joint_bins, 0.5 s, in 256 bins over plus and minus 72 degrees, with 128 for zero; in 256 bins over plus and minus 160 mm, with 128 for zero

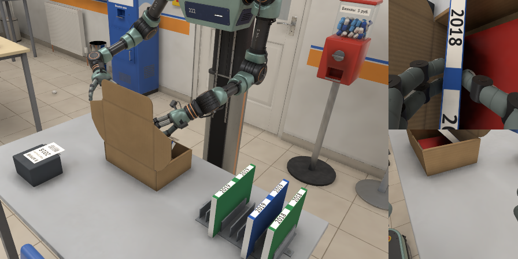R joints -10 38 77 113 -67 -16, 431 -298 137, 39 83 -38, 91 -41 4, 126, tips 0 -75 146, 12 74 147, -12 74 147. L joints -8 -4 96 45 -49 -35, 521 83 127, 64 -56 -53, -65 -2 -76, 11, tips 0 15 144, 12 -14 146, -12 -14 146. Torso joints 843. Base. Camera 1245 815 732, -70 -52 -49, -62 78 6

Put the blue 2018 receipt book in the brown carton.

128 128 128 128 128 128 255 128 128 128 128 128 128 128 128 128 129 128 128 127 127 129 0 128 148 139 128 110 137 128 110 137 128 128 128 128
